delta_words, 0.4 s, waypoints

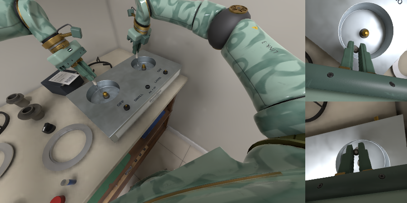R -91 276 550, -32 92 23, 61 1 80, 11. L -253 275 335, 40 91 -7, -13 -2 -99, 11. Base. Camera 404, 0 80 60, 100 0 0

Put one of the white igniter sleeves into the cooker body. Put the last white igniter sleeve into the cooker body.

R right 1 down 11 tipaway 0 close 11 L left 1 down 11 away 1 tipaway 0 close 11 B500500500
